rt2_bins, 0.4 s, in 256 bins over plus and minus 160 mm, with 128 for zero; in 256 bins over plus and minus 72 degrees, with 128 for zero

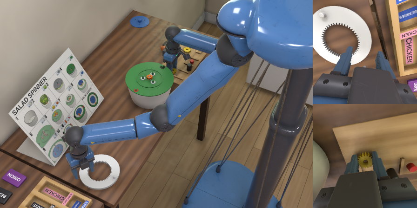R 488 -194 30, 0 0 -100, -2 -100 0, 34. L 510 521 56, 0 0 -100, 51 86 0, 56. Base. Camera -179 1187 1458, 32 -59 -74, -88 -48 0

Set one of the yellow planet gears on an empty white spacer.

0 132 143 193 128 128 130 254 128 128 128 128 128 128 103 128 128 128
